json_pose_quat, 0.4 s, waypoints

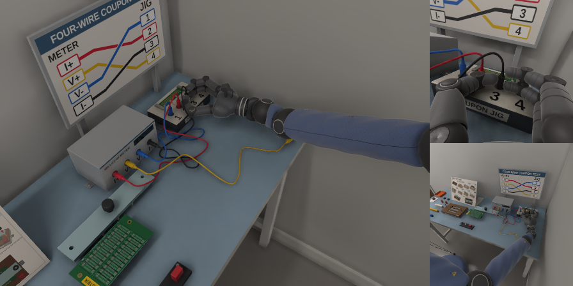R 966 -560 58, 85 53 -2, 52 -84 13, 10, tips 0 -17 158, 15 16 160, -15 15 160. Base. Camera 230 -89 759, 53 -43 -73, -63 -78 0
{"arm": {"position": [0.966, -0.560, 0.058], "rotation": [0.147, -0.672, -0.239, -0.685], "gripper": 0.010, "thumb": [0.000, -0.017, 0.158], "index": [0.015, 0.016, 0.160], "middle": [-0.015, 0.015, 0.160]}, "base": [0.000, 0.000, 0.000]}

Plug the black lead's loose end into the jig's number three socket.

{"arm": {"position": [0.931, -0.580, 0.068], "rotation": [0.137, -0.680, -0.253, -0.674], "gripper": 0.024, "thumb": [0.000, -0.023, 0.158], "index": [0.015, 0.022, 0.160], "middle": [-0.015, 0.024, 0.160]}, "base": [0.000, 0.000, -0.001]}
